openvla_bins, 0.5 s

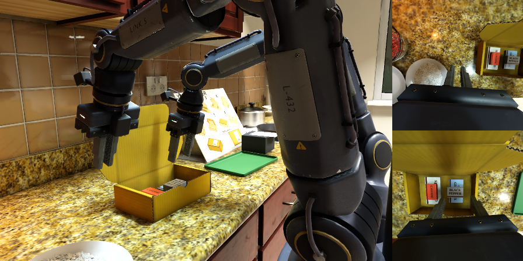R -45 67 845, -20 93 31, 54 -16 83, 61. L -187 61 610, -24 89 39, 62 -17 76, 13. Base. Camera 341, -2 -98 -19

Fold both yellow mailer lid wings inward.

144 98 146 124 58 124 86 138 49 158 135 132 106 20 128 128 128
